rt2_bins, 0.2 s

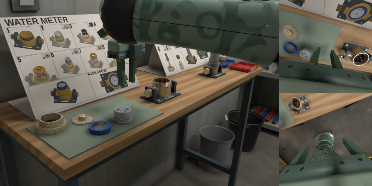R 398 -105 318, 0 0 -100, 0 -100 0, 110. L 611 204 87, 1 -1 -100, 11 -99 1, 34. Base. Camera 37 673 319, 69 -63 -35, -67 -74 2

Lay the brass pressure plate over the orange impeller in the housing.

0 128 128 128 128 128 128 0 128 166 121 128 128 128 177 128 128 128
